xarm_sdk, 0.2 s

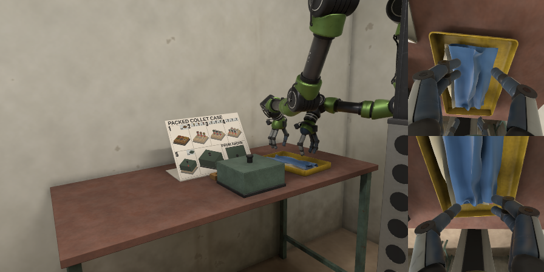R 379 -36 91, 1 1 -100, 5 -100 -1, 54, tips 0 -36 145, 12 35 147, -12 35 147. L 567 -38 91, 0 0 -100, 2 -100 0, 54, tips 0 36 145, 12 -35 147, -12 -35 147. Base. Camera -560 1106 474, 84 -50 -20, -52 -85 -4
right.set_servo_cartesian([379.0, -36.2, 91.0, -179.5, -0.4, 2.9])
right.set_gripper_position(366)
right.move_thumb(0.0, -36.1, 145.2)
right.move_index(11.5, 35.4, 146.5)
right.move_middle(-11.5, 35.4, 146.5)
left.set_servo_cartesian([567.5, -38.3, 90.8, 180.0, -0.1, 1.1])
left.set_gripper_position(367)
left.move_thumb(0.0, 36.4, 145.5)
left.move_index(11.5, -35.0, 146.6)
left.move_middle(-11.5, -35.2, 146.6)
base.move(0.0, 0.0, 0.0)

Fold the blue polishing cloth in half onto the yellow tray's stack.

right.set_servo_cartesian([379.5, -35.6, 98.1, -179.6, -0.3, 3.0])
right.set_gripper_position(370)
right.move_thumb(0.0, -36.2, 145.3)
right.move_index(11.5, 35.8, 146.6)
right.move_middle(-11.5, 35.7, 146.6)
left.set_servo_cartesian([568.5, -38.6, 98.0, 179.9, 0.0, 1.1])
left.set_gripper_position(373)
left.move_thumb(0.0, 37.0, 145.5)
left.move_index(11.5, -35.4, 146.7)
left.move_middle(-11.5, -35.6, 146.7)
